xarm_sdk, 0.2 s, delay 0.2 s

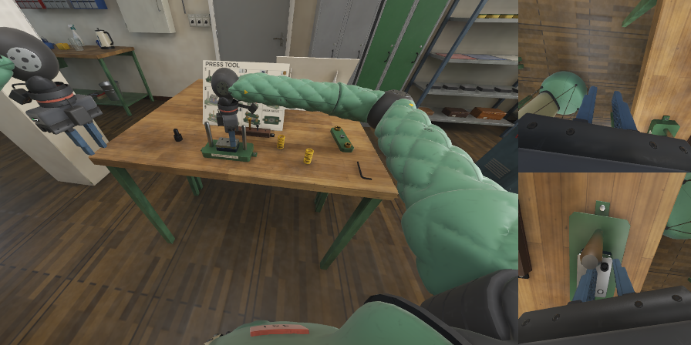R 728 -39 930, 0 0 -100, -100 0 0, 27. L 623 340 1031, 0 0 -100, 86 -50 0, 26. Camera 143 -15 1307, 71 -16 -69, -21 -98 0
right.set_servo_cartesian([727.8, -38.5, 929.9, -179.9, -0.1, -90.1])
right.set_gripper_position(206)
left.set_servo_cartesian([623.0, 340.0, 1030.6, -180.0, 0.1, 59.9])
left.set_gripper_position(199)

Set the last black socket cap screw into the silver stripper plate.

right.set_servo_cartesian([762.0, -38.7, 951.4, -180.0, -0.1, -72.7])
left.set_servo_cartesian([622.8, 340.2, 1030.6, -180.0, 0.1, 59.9])
